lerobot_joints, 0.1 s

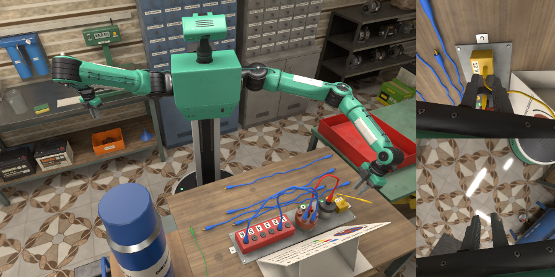R joints 136 45 78 126 75 55 40, -38 -617 240, 1 0 -100, 50 87 0, 17. L joints 69 70 -78 64 106 -82 -100, 578 611 143, 0 -33 -95, 100 -1 0, 22. Torso joints 703. Base. Camera 1280 -98 1128, -76 6 -65, 11 99 -3
{"right_j1.pos": 136.1, "right_j2.pos": 44.9, "right_j3.pos": 77.8, "right_j4.pos": 126.3, "right_j5.pos": 75.4, "right_j6.pos": 54.7, "right_j7.pos": 39.9, "right_grip.pos": 16, "left_j1.pos": 68.9, "left_j2.pos": 69.9, "left_j3.pos": -78.5, "left_j4.pos": 64.1, "left_j5.pos": 106.3, "left_j6.pos": -82.1, "left_j7.pos": -99.8, "left_grip.pos": 20, "t1.pos": 703.3, "forward.pos": 0.0, "left.pos": 0.0, "turn_left.pos": 0.0}

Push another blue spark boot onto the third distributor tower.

{"right_j1.pos": 136.1, "right_j2.pos": 45.0, "right_j3.pos": 77.8, "right_j4.pos": 126.2, "right_j5.pos": 75.4, "right_j6.pos": 54.7, "right_j7.pos": 40.0, "right_grip.pos": 16, "left_j1.pos": 68.9, "left_j2.pos": 69.9, "left_j3.pos": -78.4, "left_j4.pos": 64.1, "left_j5.pos": 106.4, "left_j6.pos": -82.2, "left_j7.pos": -99.9, "left_grip.pos": 20, "t1.pos": 703.3, "forward.pos": 0.0, "left.pos": -1.5, "turn_left.pos": 0.1}
